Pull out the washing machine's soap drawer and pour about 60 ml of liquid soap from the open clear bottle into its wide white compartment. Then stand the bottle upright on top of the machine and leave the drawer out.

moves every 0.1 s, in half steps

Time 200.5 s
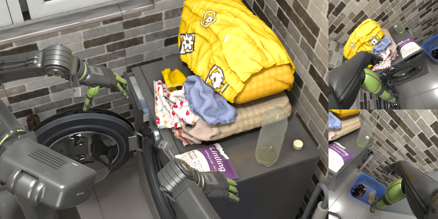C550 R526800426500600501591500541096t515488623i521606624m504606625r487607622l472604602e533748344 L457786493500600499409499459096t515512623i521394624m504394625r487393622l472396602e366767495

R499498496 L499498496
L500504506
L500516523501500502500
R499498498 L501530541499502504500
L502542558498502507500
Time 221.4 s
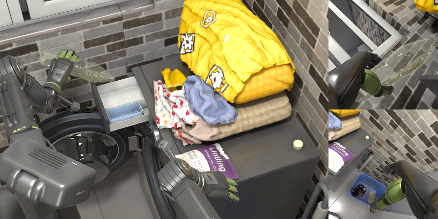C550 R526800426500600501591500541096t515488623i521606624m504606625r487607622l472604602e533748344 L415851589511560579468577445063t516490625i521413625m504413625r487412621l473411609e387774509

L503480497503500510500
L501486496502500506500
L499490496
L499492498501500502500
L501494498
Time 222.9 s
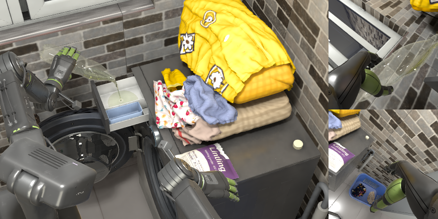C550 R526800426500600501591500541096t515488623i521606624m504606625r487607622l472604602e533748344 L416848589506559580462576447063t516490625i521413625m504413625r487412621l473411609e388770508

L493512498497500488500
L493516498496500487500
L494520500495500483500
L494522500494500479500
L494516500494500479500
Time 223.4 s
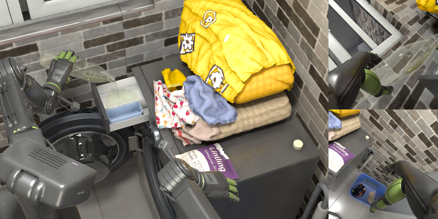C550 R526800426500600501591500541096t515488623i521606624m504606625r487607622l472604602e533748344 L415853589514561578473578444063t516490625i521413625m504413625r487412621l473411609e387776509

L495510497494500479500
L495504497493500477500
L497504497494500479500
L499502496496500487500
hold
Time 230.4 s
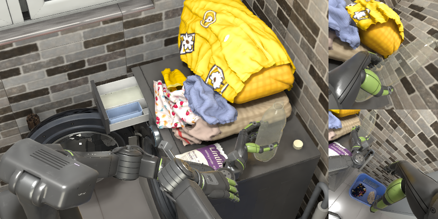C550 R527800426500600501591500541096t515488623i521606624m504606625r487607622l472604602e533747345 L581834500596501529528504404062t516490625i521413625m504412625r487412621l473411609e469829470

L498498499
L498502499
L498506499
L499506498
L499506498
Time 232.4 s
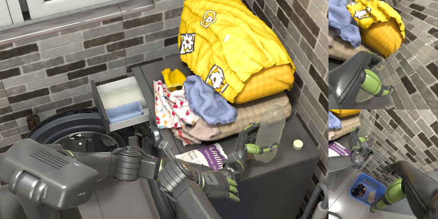C550 R527800426500600501591500541096t515488623i521606624m504606625r487607622l472604602e533747345 L581835500596501529529504404062t516490625i521412626m504412625r487412621l473411609e469829470

Lt500499500i500501500m500501500r500501500l500499500
Lt500502500i500498500m500498500r500498500l500498499
Lt500503500i500496500m500496500r500496500l500496499
Lt500510500i500491500m500491500r500490500l500492497
Lt499519499i500483498m500483500r500485500l499488495
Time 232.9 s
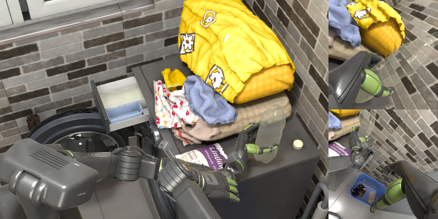C550 R527800426500600501591500541096t515488623i521606624m504606625r487607622l472604602e533747345 L581835500596501529529504404073t516496625i521407626m504407626r487407622l473407608e469829470

Lt499515499i500487499m500488500r500489500
Lt499507499i500496500m500495500
hold
hold
L493496498t500502499i500498499m500497499r500497500l500498499
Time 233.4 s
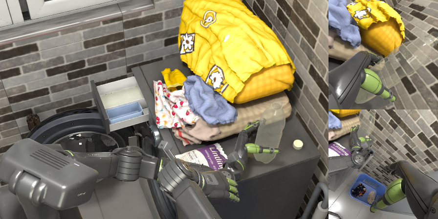C550 R527800426500600501591500541096t515488623i521606624m504606625r487607622l472604602e533747345 L581835500596501529529504404096t515510624i521397625m504396626r487396622l472398604e469829470

L484494494
L468490490l500498499
L454486486t500501500
L441480483
L430476480e447520532
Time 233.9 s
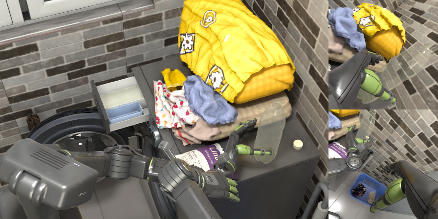C550 R527800426500600501591500541096t515488623i521606624m504606625r487607622l472604602e533747345 L572833497596501529528504404096t515513623i521394624m504393625r487393622l472396602e460834475

L424468482e443516535
L423460485e445510534
L428458489e451506531
L435458491501498498500e458502527
L446464494
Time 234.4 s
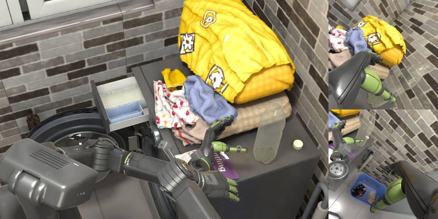C550 R526800426500600501591500541096t515488623i521606624m504606625r487607622l472604602e533747345 L553824494596501529529504404096t515512623i521394624m504393625r487393622l472396602e446837483

L459470495
L474480495
L489490497
hold
hold
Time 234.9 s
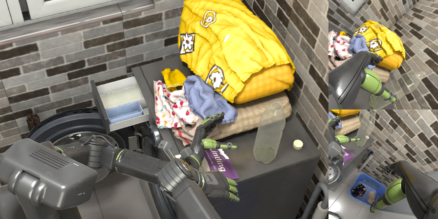C550 R527800426500600501591500541096t515488623i521606624m504606625r487607622l472604602e533747345 L547820493596501529529504404096t515512623i521394624m504393625r487393622l472396602e442837486

hold
hold
L499496496
hold
hold
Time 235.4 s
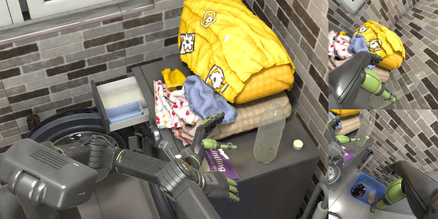C550 R527800426500600501591500541096t515488623i521606624m504606625r487607622l472604602e533747345 L547820493596500529529504404096t515512623i521394624m504393625r487393622l472396602e442837486

hold
hold
hold
hold
hold
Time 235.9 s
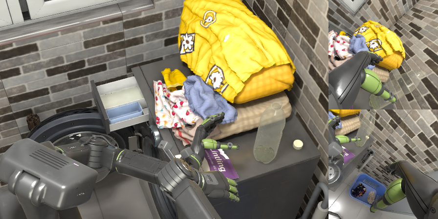C550 R527800426500600501591500541096t515488623i521606624m504606625r487607622l472604602e533747345 L547820493596500529529504404096t515512623i521394624m504393625r487393622l472396602e442837486

hold
hold
hold
hold
hold
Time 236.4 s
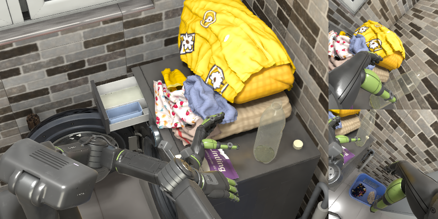C550 R527800426500600501591500541096t515488623i521606624m504606625r487607622l472604602e533747345 L547820493596500529529504404096t515512623i521394624m504393625r487393622l472396602e442837486

hold
hold
hold
hold
hold
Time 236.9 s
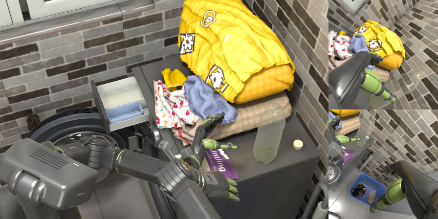C550 R527800426500600501591500541096t515488623i521606624m504606625r487607622l472604602e533747345 L547820493596500529529504404096t515512623i521394624m504393625r487393622l472396602e442837486

done
